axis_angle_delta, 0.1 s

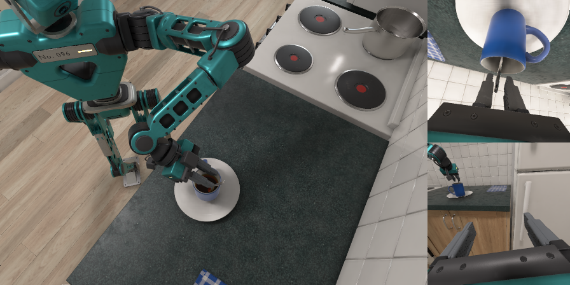R 411 -323 104, 59 80 -12, 81 -58 13, 94. L 488 319 133, 38 65 -66, -87 50 0, 24. Camera 691 279 775, -42 10 -90, 21 98 1

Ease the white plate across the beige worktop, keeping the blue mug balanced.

left position: -0.8 -1.5 1.7; rotation: -0.41 -0.67 0.62 0.7
